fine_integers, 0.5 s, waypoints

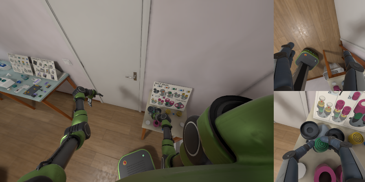R 465 -338 897, 62 -27 -74, -23 -96 15, 23, tips 0 -20 144, 12 11 144, -12 29 147. L 717 221 1031, 5 0 -100, 55 -84 3, 126, tips 0 75 145, 12 -74 147, -12 -74 147. Base. Camera 106 -23 1833, 59 -19 -79, -30 -95 0
46474,-33806,89667,27240,-2478,10093,2270,0,-1963,14379,1151,1118,14366,-1152,2917,14717,71682,22149,103060,29958,8921,681,12610,0,7517,14544,1151,-7408,14654,-1152,-7408,14654,0,0,0

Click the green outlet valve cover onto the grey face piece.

46528,-33047,87749,25531,-1861,11239,774,0,-515,13848,1152,1293,14412,-1151,145,13733,71680,22152,103068,29958,8921,673,12610,0,7520,14542,1151,-7410,14652,-1152,-7410,14652,-3,2,4
